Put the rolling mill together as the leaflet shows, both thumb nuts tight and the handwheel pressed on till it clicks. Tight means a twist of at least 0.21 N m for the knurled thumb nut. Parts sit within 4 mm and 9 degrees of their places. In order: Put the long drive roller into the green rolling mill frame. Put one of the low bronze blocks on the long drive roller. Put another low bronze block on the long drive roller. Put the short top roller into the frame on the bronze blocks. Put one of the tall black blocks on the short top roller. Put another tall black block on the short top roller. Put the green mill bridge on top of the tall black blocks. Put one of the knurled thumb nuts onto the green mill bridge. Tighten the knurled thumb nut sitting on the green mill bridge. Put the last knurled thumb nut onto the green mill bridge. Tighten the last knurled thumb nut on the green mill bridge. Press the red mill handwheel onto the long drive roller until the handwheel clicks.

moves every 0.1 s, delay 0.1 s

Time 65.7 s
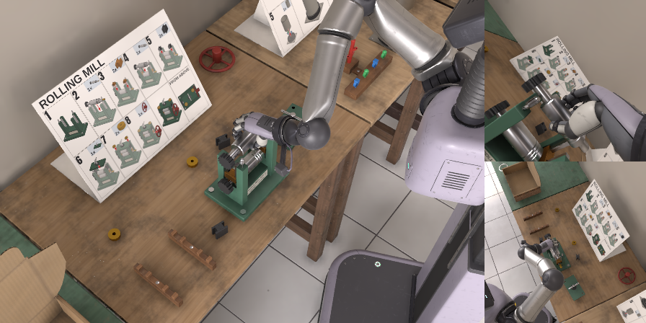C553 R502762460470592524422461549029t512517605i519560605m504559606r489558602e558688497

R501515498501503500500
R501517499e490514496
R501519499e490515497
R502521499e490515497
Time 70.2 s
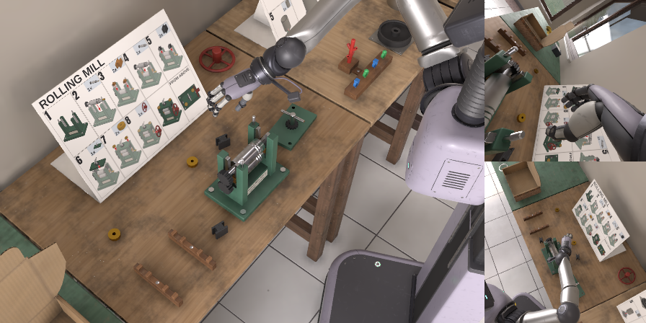C553 R491756481466594506417473451049t513509604i518571605m503571606r489571602e581689525

R514505538509464500500
R521510535510463498500
R522516531510462498500
R516523523510462500500
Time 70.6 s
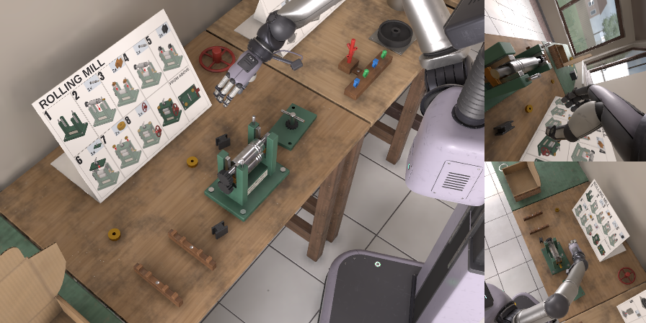C553 R495759494464593500448480417049t513509604i518571605m503571606r489571602e581678513

R509528515510462501500e476523506
R502533508509462503500e470529504
R496536503508462505500
R491539499507462506500
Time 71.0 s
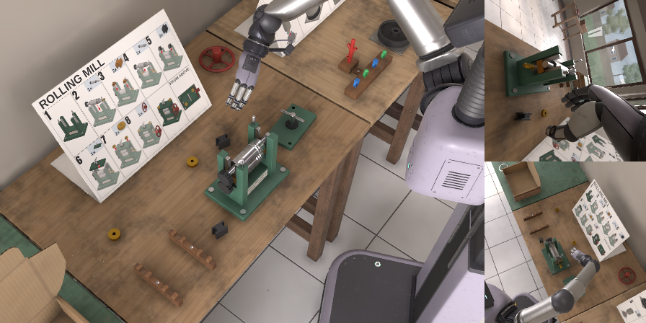C553 R498769499462592494492490401049t513509604i518571605m503571606r489571602e573685515

R488540497506462507500
R487538495505465507500
R488533494503470506500
R492522495502480504500
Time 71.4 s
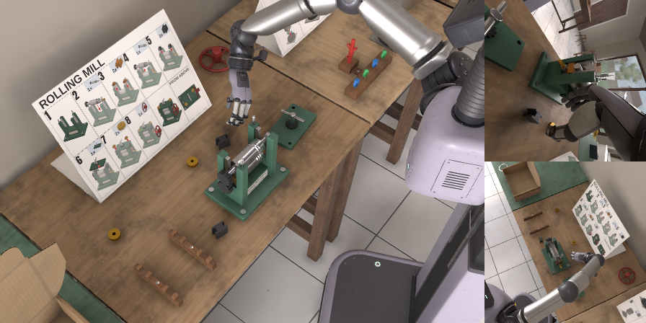C553 R493783498460590482538498407049t513509604i518571605m503571606r489571602e561701514

R496511496
hold
hold
hold
